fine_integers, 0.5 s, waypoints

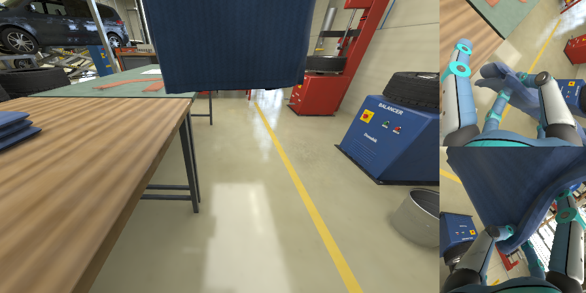R 499 -108 423, 71 0 -70, 70 0 71, 3, tips 0 -1 121, 76 0 122, 0 15 122, -75 0 122. L 498 100 419, 70 0 -71, 71 0 70, 3, tips 0 14 123, 75 0 122, 0 -3 120, -83 0 119. Base. Head 0 34. Camera 166 -1 193, 82 0 -57, 0 -100 0
49912,-10839,42276,17574,17567,7312,281,0,-121,12141,7601,0,12173,0,1499,12233,-7524,0,12180,49811,9995,41933,17618,17679,7251,346,0,1389,12279,7482,0,12226,0,-297,12000,-8323,0,11868,0,0,0,3,6010

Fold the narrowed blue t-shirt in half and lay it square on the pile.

49803,-10716,42320,17555,17549,7306,0,0,1924,10512,7561,0,12117,0,-1729,9912,-7492,0,12240,49714,10129,41994,17606,17658,7241,0,0,-920,10728,7475,0,12232,0,2414,9658,-8505,0,11727,1019,51,-838,11,6010
